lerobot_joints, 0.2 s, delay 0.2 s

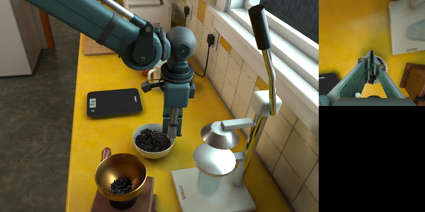R joints 2 33 125 0 90 9, 902 -32 94, 0 1 -100, -19 -98 -1, 7. Torso joints 187. Camera 721 -634 682, 17 77 -61, 98 -20 3
{"j1.pos": 2.2, "j2.pos": 33.5, "j3.pos": 125.5, "j4.pos": 0.4, "j5.pos": 90.0, "j6.pos": 8.9, "grip.pos": 4, "t1.pos": 187.4}

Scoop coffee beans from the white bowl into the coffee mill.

{"j1.pos": 2.1, "j2.pos": 33.5, "j3.pos": 125.5, "j4.pos": 0.2, "j5.pos": 89.9, "j6.pos": 9.0, "grip.pos": 0, "t1.pos": 187.4}
